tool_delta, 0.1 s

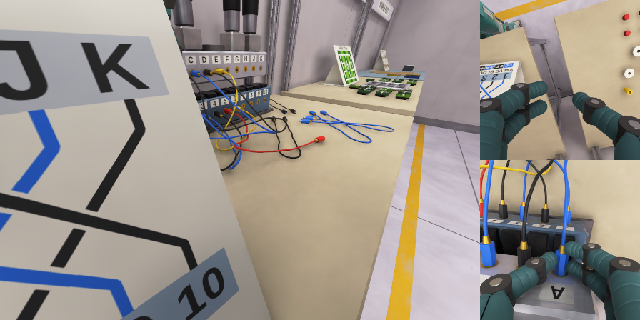R -169 33 432, 3 100 9, -58 9 -81, 6, tips 0 -11 144, 12 13 146, -12 13 147. L -428 -155 -307, 0 100 -2, -88 -1 -47, 27, tips 0 22 146, 12 -21 147, -12 -21 147. Base. Head -46 32. Camera 207, 0 52 85, 100 0 0

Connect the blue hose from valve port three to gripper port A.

R503501501500500500494t500500499i500499499m500498498 L500500500500500500501t500499500i500501500m500500500 B500500500
